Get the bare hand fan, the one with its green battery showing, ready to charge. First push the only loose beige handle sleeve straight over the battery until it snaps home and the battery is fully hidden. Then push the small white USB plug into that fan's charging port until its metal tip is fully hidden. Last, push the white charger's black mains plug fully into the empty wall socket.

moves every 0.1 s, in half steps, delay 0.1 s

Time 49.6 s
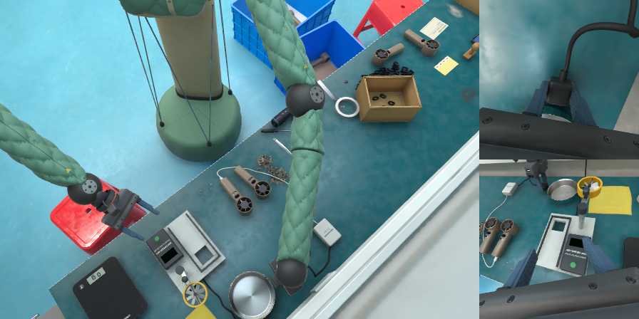C566 R428757307569564468458500409075e312643390 L530801273499600500551500414035e544716397

L499448498485488501500
L501430497480484504500
R497496504 L499422498473482505500
L500434500471478504500
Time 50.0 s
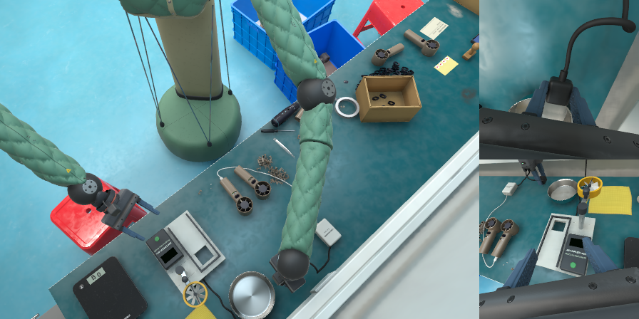C566 R428757307569564468458500409075e312643390 L530791272498599487559491420035e553716402

L501450502472478506500
L502466504472478506500
L503476505471478504500e524512528
L504484507471478504500
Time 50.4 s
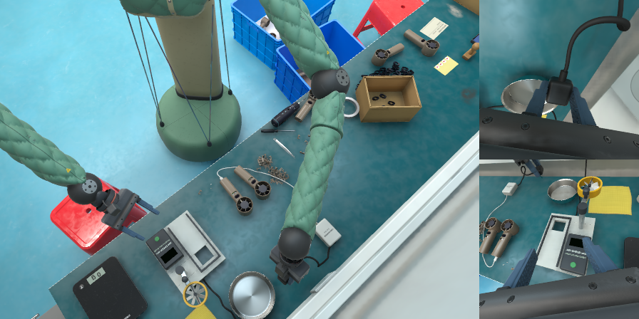C566 R428757307569564468458500409075e312643390 L530782272498594466572478434035e565718412

L505486509471478504500
R497496504 L505486509471478504500
L505488509469476505500
L505488509469478505500
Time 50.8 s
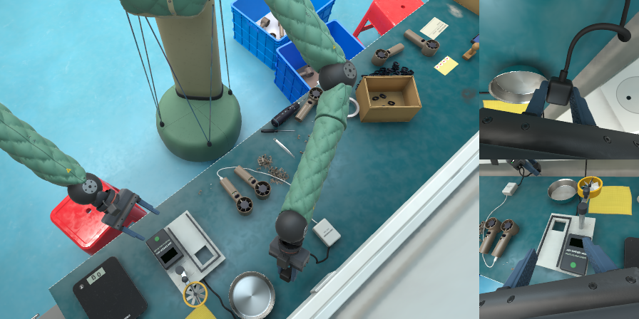C566 R428757307569564468458500409075e312643390 L532779273503583444584467456035e574722424

L505488509471478504500
L507486510471478504500
L507488510471476504500
L508488511471476504500
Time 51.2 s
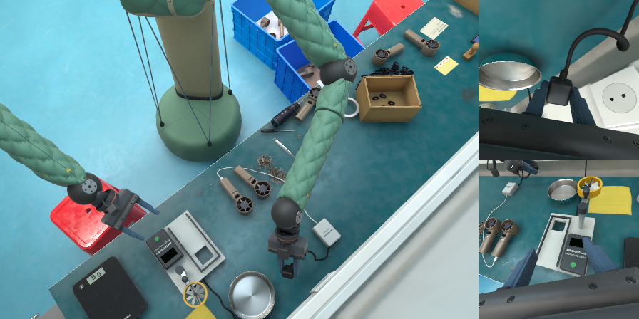C566 R428757307569564468458500409075e312643390 L533778275510571431590464475035e576727430

L506486511471478504500
L507488512468478504500
L507488512468476504500
L507488512471476504500
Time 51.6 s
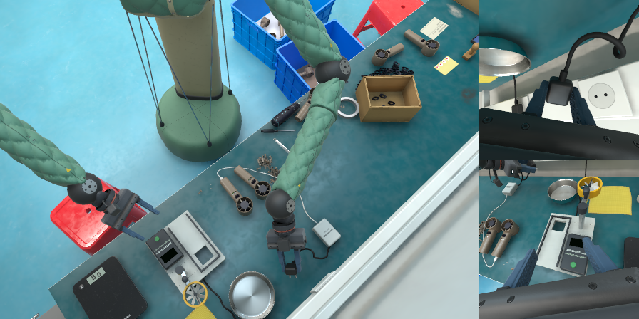C566 R428757307569564468458500409075e312643390 L535776277520556419593464498035e574735437

L507486512471476504500e457550514
L508486514471476504500
L509486513470476503500
L508486514468476504500
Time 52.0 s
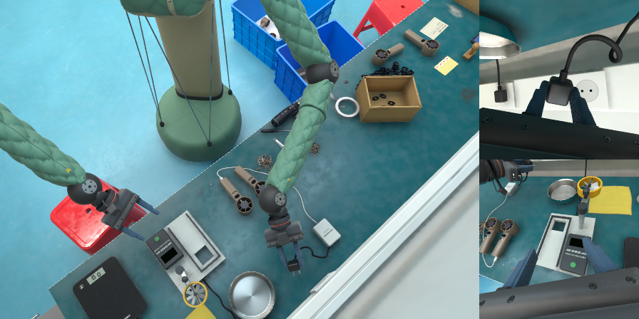C566 R428757307569564468458500409075e312643390 L537774279533539414593470521035e568745444

L507486517468476504500
L507486517471478504500
L509488516471478504500
L509488513471476504500
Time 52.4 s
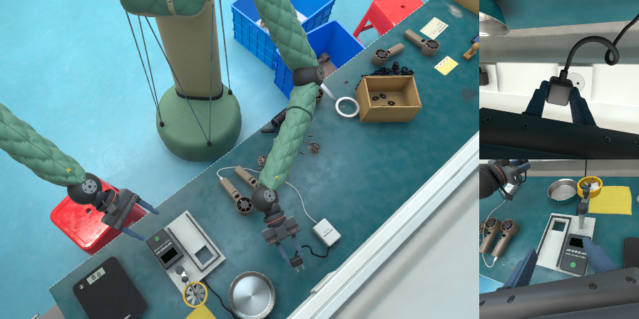C566 R428757307569564468458500409075e312643390 L539771282546521414588480542035e558756449

L512490509471476504500e440528485
L514494501472478504500
L519496492474480503500
L517498489480484501500
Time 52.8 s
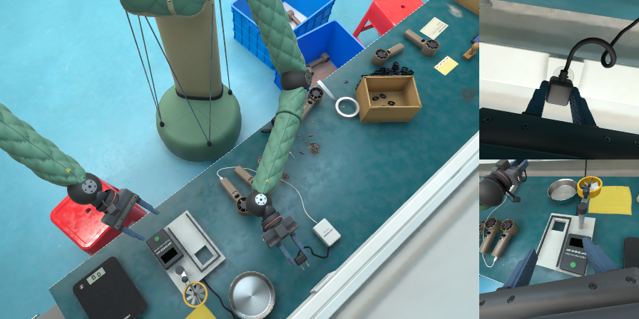C566 R428757307569564468458500409075e313643390 L543771282559505420581493559035e548763449

L510498490488490502500
L507494496492494502500
hold
hold
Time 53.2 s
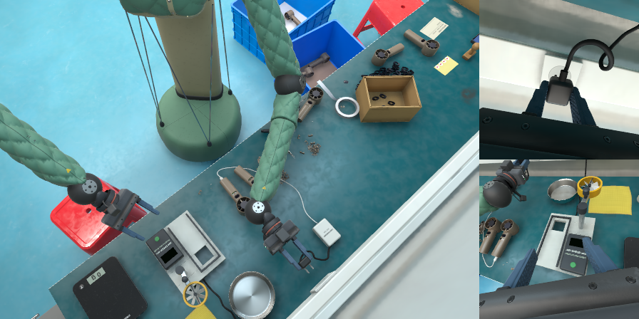C566 R428757307569564468458500409075e313643390 L545771280565499424576500565035e542764445

hold
L504494495
L512492489
L518492483
L520496478
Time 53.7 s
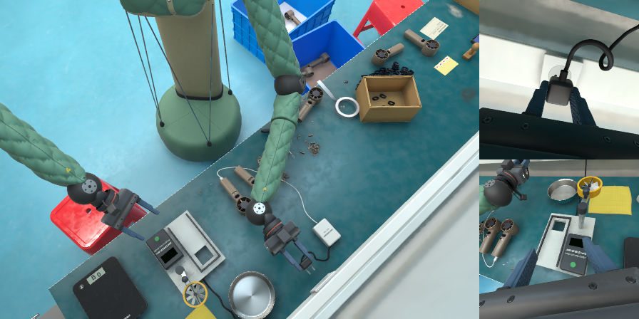C566 R428757307569564468458500409075e313643390 L547770278565499424576500565035e542763443

L520494478
L517494482
L516494483
L512494484
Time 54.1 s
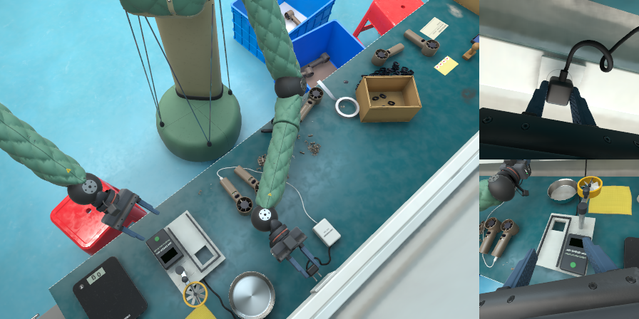C566 R428757307569564468458500409075e313643390 L551770274565499424576500565035e542761440

L505496493
L501498497
hold
hold
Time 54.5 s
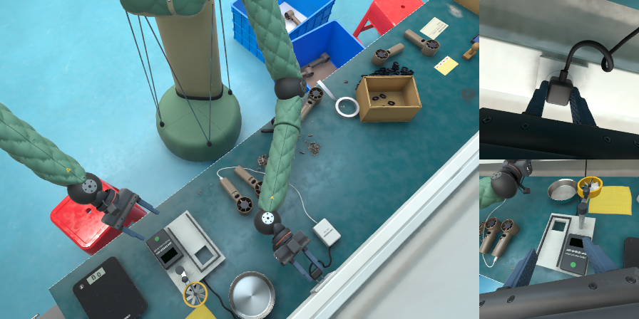C566 R428757307569564468458500409075e313643390 L553770272565499424576500565035e541760438

L500498500
L503498496
L505498493
L506498490
L508498489
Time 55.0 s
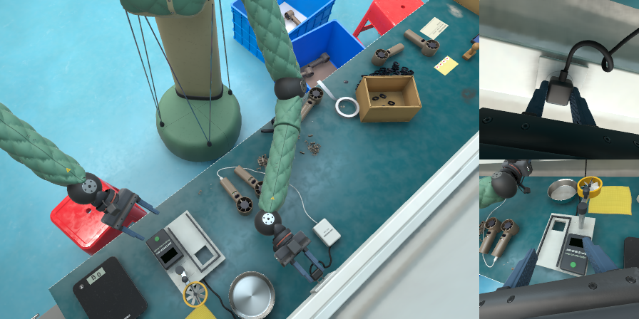C566 R428757307569564468458500409075e313643390 L553770271565499424576500565035e541760438

L508498489
L508498489
L509498488
L512498484
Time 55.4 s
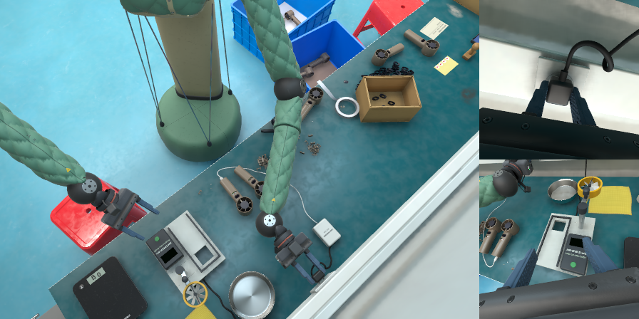C566 R428757307569564468458500409075e313643390 L554770270565499424576500565035e541759436

L513498482
L500498500500500500500
L496498505500502500500
hold
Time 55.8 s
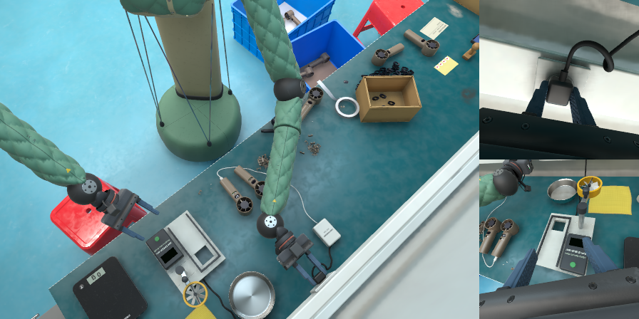C566 R428757306569564468458500409075e313644390 L555770269565499424576500565035e541759436

hold
hold
hold
L497494504500500500500
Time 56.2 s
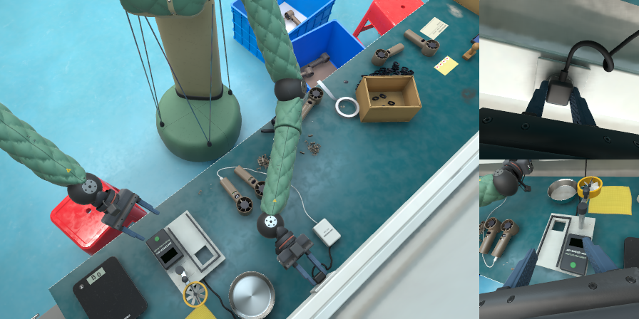C566 R428757307569564468458500409075e313643390 L555770269565499424576500565035e541759436

hold
hold
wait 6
L497494504500500500531
hold
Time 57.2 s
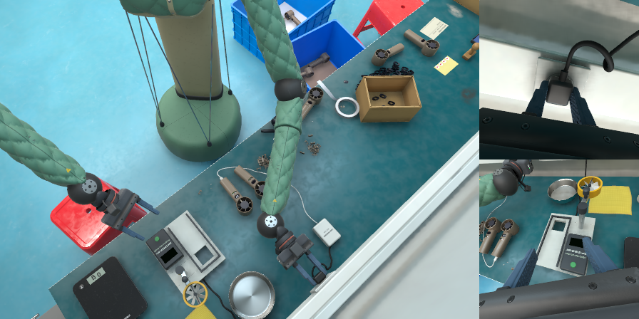C566 R428757307569564468458500409075e312643390 L555770269565499424576500565035e541759436

hold
hold
hold
hold
hold
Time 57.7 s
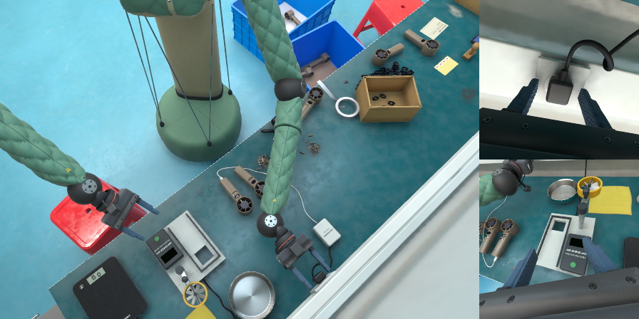C566 R428757307569564468458500409075e313643390 L555770269565500424576500565066e541759436

hold
L495496507
L484498520500502500500
L469498535
L458494548
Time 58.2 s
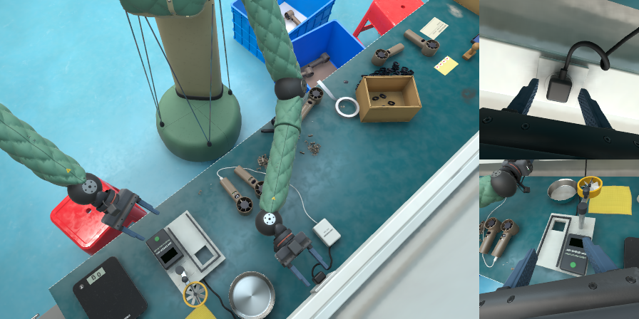C566 R428757307569564468458500409075e313643390 L553770272564500423577500564066e542760438

L450486559
L449470561
L450456559
L452448555e500510521
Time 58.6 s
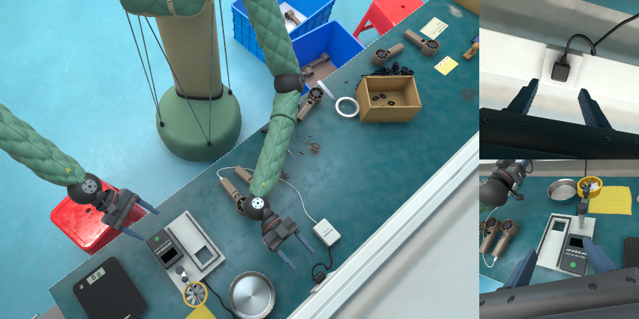C566 R428757307569564468458500409075e312643390 L542766284564500423577500564066e542765447

L462450548
L472456536
L479470525
L489482513
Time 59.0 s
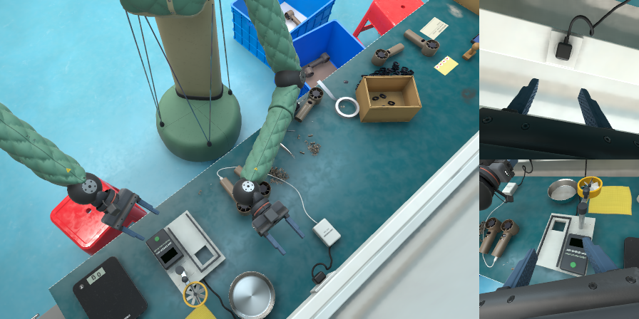C566 R428757307569564468458500409075e313643390 L535758293564500423577500564066e543767454

hold
hold
hold
hold
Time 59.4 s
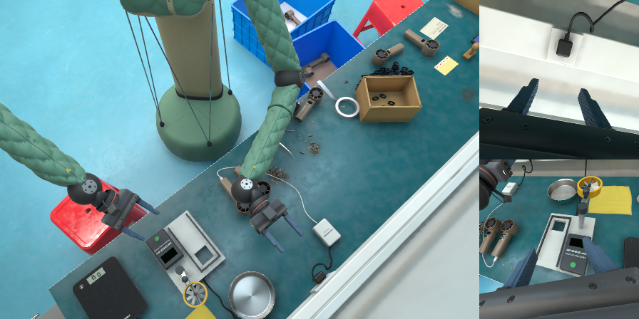C566 R428757307569564468458500409075e313643390 L534757293564500423577500564066e543768454

hold
hold
hold
L499496503
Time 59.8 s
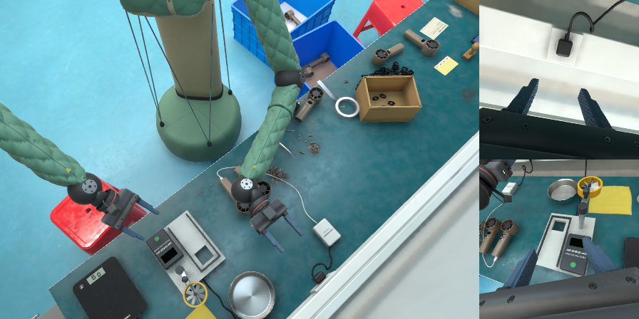C566 R428757307569564468458500409075e313643390 L534757293564500423577500564066e543768454

hold
hold
hold
hold
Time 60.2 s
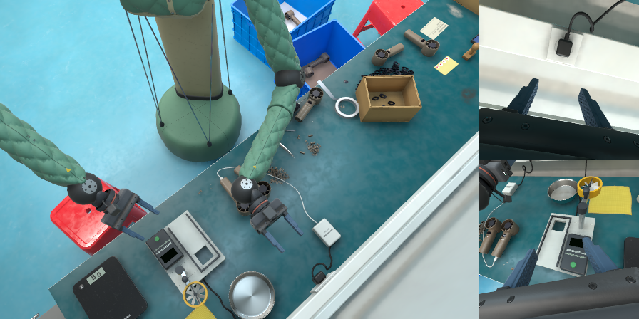C566 R428757307569564468458500409075e313643390 L534757294564500423577500564066e543768454

done
